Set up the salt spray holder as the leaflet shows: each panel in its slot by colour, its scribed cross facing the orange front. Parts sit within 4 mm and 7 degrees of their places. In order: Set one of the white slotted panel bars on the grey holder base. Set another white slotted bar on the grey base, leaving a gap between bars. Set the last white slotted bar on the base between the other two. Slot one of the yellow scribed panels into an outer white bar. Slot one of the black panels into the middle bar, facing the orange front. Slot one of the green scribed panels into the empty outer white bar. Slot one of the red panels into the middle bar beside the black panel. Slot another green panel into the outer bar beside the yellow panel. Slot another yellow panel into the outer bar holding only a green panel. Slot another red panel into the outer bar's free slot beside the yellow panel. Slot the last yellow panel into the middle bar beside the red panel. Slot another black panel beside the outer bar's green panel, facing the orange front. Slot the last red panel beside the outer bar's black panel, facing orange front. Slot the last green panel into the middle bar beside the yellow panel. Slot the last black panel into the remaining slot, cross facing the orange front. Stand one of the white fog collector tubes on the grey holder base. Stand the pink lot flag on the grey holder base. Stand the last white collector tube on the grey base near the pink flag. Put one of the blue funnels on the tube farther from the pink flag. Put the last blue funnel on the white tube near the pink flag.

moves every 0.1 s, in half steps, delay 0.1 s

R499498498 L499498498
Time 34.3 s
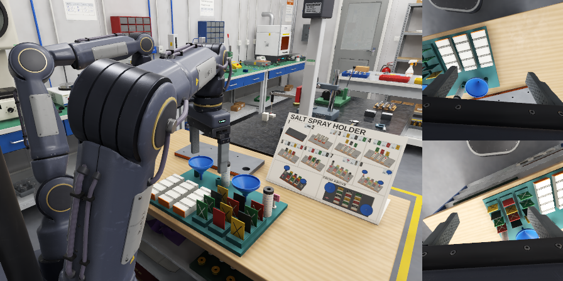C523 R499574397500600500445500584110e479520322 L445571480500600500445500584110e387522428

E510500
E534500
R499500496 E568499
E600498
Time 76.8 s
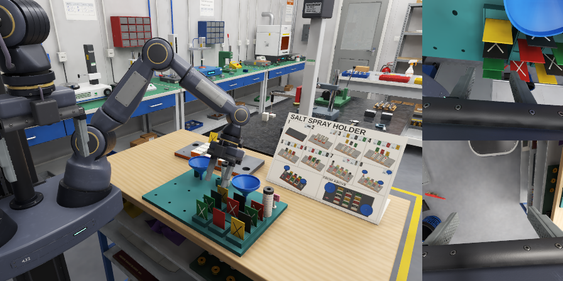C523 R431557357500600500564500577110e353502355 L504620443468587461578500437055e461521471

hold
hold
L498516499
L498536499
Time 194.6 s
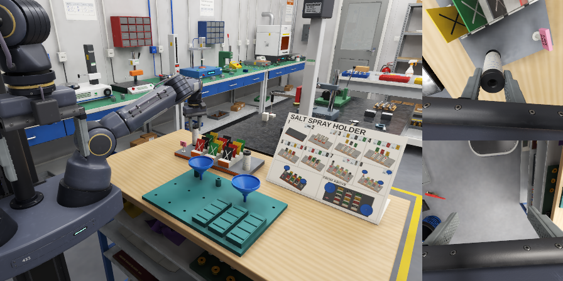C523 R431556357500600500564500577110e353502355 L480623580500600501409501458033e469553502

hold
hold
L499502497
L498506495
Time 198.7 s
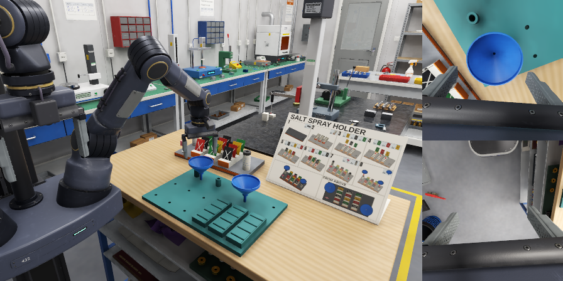C523 R431557357499600500564500577110e353502355 L490619497500600501407500464110e460519437

hold
hold
hold
L497514501
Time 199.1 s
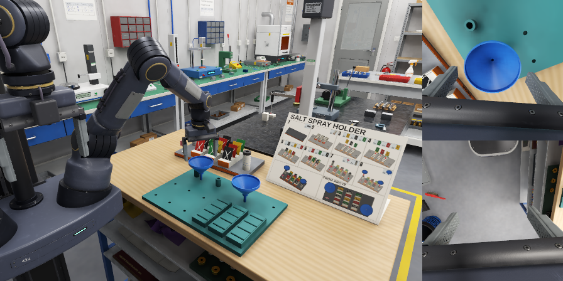C523 R431557357500600500564500577110e353502355 L491620495500600501406500465110e460520436

L497528501
L497532501
L498526499
L498516499
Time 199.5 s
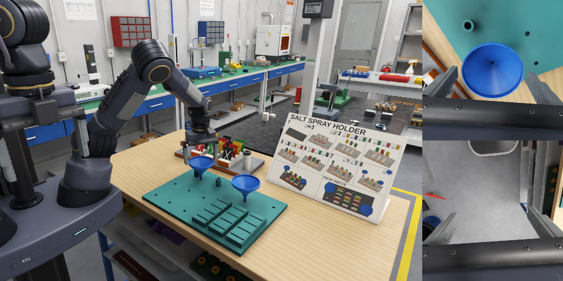C523 R431557357500600500564500577110e353502355 L491626495500600500406500465110e463522437

L497510501500500500460
L498504499498500499460
L497500501498500499460
hold
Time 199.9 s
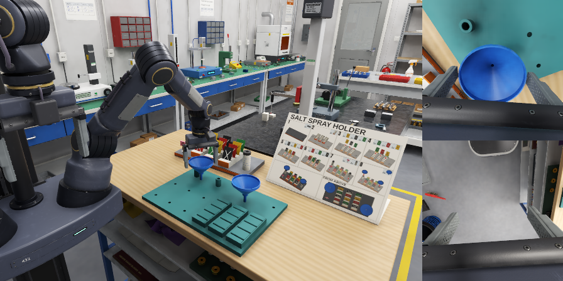C523 R431557357500600500564500577110e353502355 L491628495500600500406500465106e464522438

L497498501501500498460
L498498499501500498490
L498494499500500500490
L497480501500500500490
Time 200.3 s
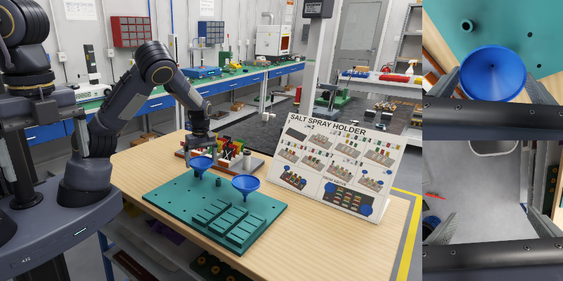C523 R431557357500600500564500577110e353502355 L491628495501600500406501465099e464522438

L497462501
L496450498
L498444499
L509430505
